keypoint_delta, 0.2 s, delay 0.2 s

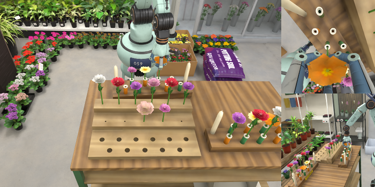R 122 657 904, 2 100 -2, -87 1 -50, 3, tips 0 -11 132, 8 4 132, -8 4 132. Base. Camera 820, 2 69 73, 100 -3 0

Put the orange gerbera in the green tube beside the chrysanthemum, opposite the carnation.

R500519501496500496504500500t500501499i497499498m503499498 B500500500
